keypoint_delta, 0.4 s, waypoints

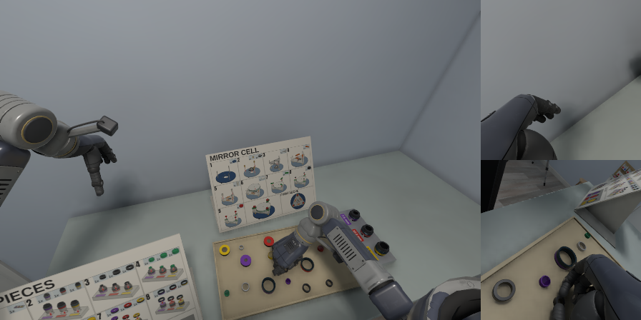R 145 707 306, 0 100 0, -90 0 -44, 3, tips 18 33 107, 19 59 108, 6 43 70, -10 40 62, -21 39 56. L -332 352 382, 0 100 0, 24 0 -97, 96, tips 15 12 123, 21 -106 124, 4 -106 125, -13 -107 122, -28 -104 102. Base. Camera 716, 0 63 78, 100 0 0

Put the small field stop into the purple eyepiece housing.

R500490500496500498504500502t500504498i501495498m500500496r500501496l500501497 L501500501 B500500500
